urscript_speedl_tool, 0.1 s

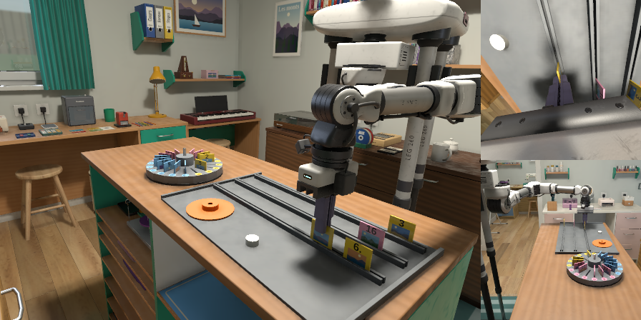R 161 279 515, 0 100 -1, 80 1 60, 2. Base. Camera 336, 1 29 96, 100 -2 0

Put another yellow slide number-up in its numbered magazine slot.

speedl(in_tool([0.009, -0.003, -0.105, 0.00, 0.00, 0.00]), a=5)
rq_move(255)
set_base([0.000, 0.000, 0.00])
